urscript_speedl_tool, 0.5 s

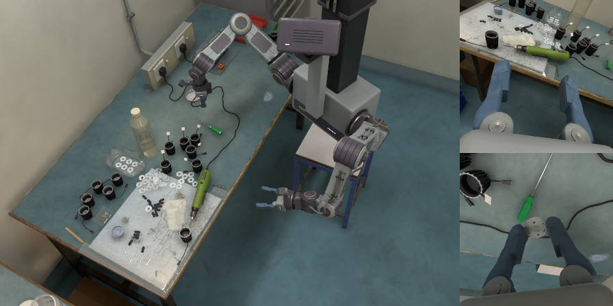R -238 1475 1419, -1 100 0, -3 0 100, 23. L 0 1430 885, -92 26 30, 31 0 95, 57. Base. Camera 1632, -7 79 61, 100 8 0

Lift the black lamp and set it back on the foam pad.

speedl(in_tool([-0.070, -0.219, -0.054, 0.00, 0.00, -0.45]), a=5) # right
rq_move(190) # right
speedl(in_tool([0.000, 0.000, 0.000, 0.00, 0.00, 0.00]), a=5) # left
rq_move(53) # left
set_base([0.000, 0.000, 0.000])
